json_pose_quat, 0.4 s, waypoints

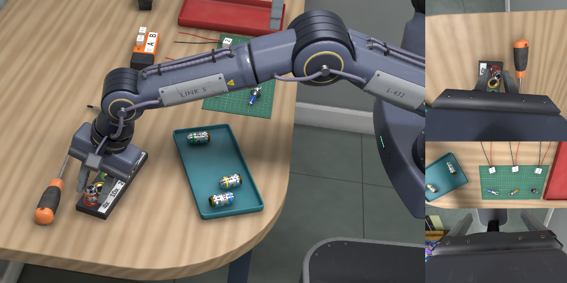R 423 -88 226, 0 0 -100, 0 -100 0, 110. L 725 282 41, 26 3 -97, 93 -27 24, 32. Camera 519 1147 944, 0 -75 -66, -100 -6 7
{"right": {"position": [0.423, -0.088, 0.226], "rotation": [0.000, 1.000, 0.000, -0.001], "gripper": 0.110}, "left": {"position": [0.725, 0.282, 0.041], "rotation": [0.066, 0.790, 0.599, 0.114], "gripper": 0.032}}

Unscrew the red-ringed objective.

{"left": {"position": [0.726, 0.282, 0.041], "rotation": [0.010, 0.972, 0.193, 0.132]}}
